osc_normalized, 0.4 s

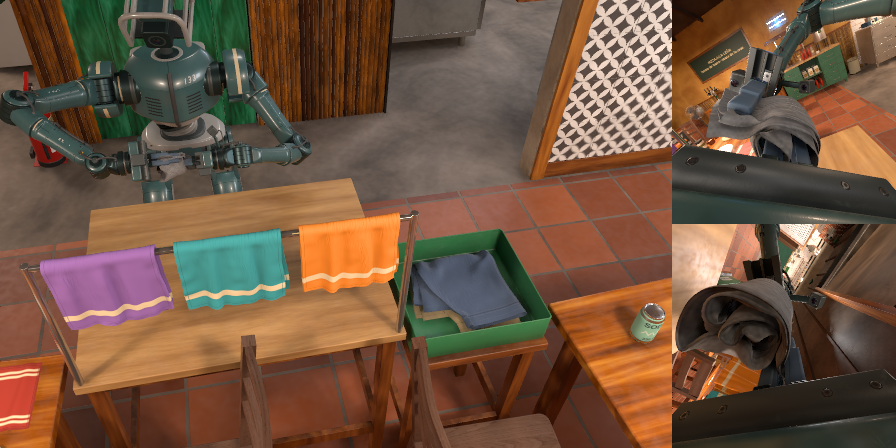R 463 -8 1129, 2 100 -1, -70 2 72, 4. L 438 -24 1089, 0 -100 1, -77 -1 -64, 4. Base. Camera 1953 112 2242, -70 17 -69, 22 98 1

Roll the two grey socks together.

[0.040, -0.002, -0.030, 0.001, 0.244, 0.003, 1.00, -0.003, -0.005, 0.000, 0.005, 0.278, 0.002, 0.94, 0.000, 0.000, 0.000]
